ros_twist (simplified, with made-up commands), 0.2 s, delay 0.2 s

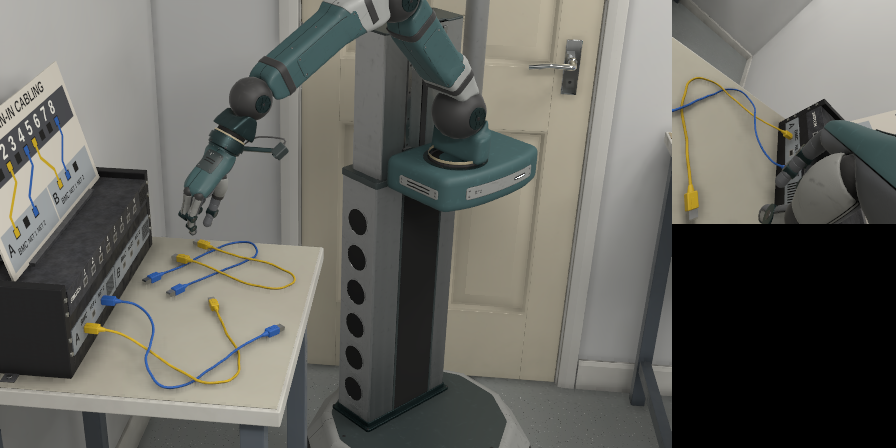R 55 -652 164, -20 -5 -98, 26 -97 0, 12, tips 15 28 124, 15 66 125, 6 44 74. Base. Camera 1406 -1526 949, -67 59 -44, 66 75 1

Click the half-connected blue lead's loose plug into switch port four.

twist: {linear: {x: -0.002, y: 0.001, z: 0.000}, angular: {x: 0.00, y: 0.00, z: 0.00}}
gripper: {position: 0.012}
thumb: {thumb_x: 0.000, thumb_y: 0.000, thumb_z: 0.000}
index: {index_x: 0.000, index_y: 0.000, index_z: 0.000}
middle: {middle_x: 0.000, middle_y: 0.000, middle_z: 0.000}
cmd_vel: {linear: {x: 0.277, y: -0.010}, angular: {z: -0.39}}
